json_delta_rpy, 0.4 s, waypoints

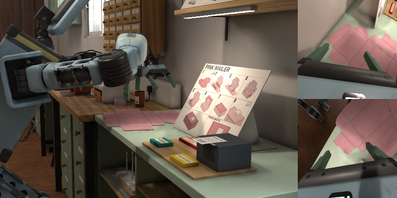R 471 -158 152, 4 26 -97, 62 75 22, 110. L 718 117 139, 26 -66 -71, -93 -37 0, 110. Base. Camera 35 -1657 362, 32 94 -15, 95 -32 0

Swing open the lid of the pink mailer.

{"right": {"position": {"x": -0.4, "y": -0.9, "z": -0.2}}, "left": {"position": {"x": -0.1, "y": -1.2, "z": 0.8}, "rotation": {"roll": 0.0, "pitch": -0.1, "yaw": 0.0}}, "base": {"forward": 4.1, "left": 8.1, "turn_left": -1.3}}
